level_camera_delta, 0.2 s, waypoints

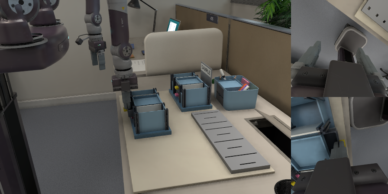R -98 438 976, 1 100 1, -99 1 -16, 2. L -254 357 1301, -1 100 -1, 49 -1 -87, 94. Base. Camera 534, -2 39 92, 100 5 0

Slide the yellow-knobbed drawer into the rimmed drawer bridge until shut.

R500500500500500500512 L500500500 B500500500
